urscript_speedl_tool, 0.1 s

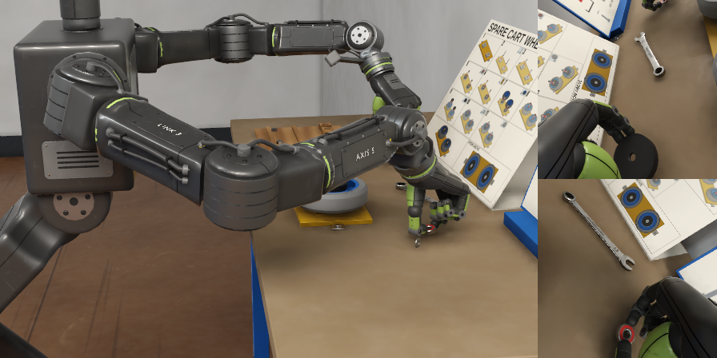R 248 513 1290, 1 100 1, 73 -2 68, 8, tips 18 30 106, 18 62 108, 6 43 69, -10 40 61, -21 39 55. L 238 473 1681, 0 100 0, -58 0 82, 51, tips 15 -14 125, 24 -80 125, 6 -80 125, -10 -43 56, -22 -42 51. Base. Camera 508, -1 31 95, 100 2 0

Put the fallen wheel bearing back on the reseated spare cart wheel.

speedl(in_tool([0.002, 0.006, -0.011, 0.00, 0.00, 0.00]), a=5) # right
rq_move(255) # right
set_thumb([-0.002, 0.019, 0.001]) # right
set_index([0.008, -0.012, -0.004]) # right
set_middle([0.000, 0.000, -0.010]) # right
set_ring([0.001, 0.009, -0.010]) # right
set_little([0.000, 0.000, 0.000]) # right
speedl(in_tool([0.000, 0.000, 0.000, 0.00, 0.00, 0.00]), a=5) # left
rq_move(157) # left
set_thumb([0.000, 0.000, 0.000]) # left
set_index([0.000, 0.000, 0.000]) # left
set_middle([0.000, 0.000, 0.000]) # left
set_ring([0.000, 0.000, 0.000]) # left
set_little([0.000, 0.000, 0.000]) # left
set_base([0.000, 0.000, 0.00])
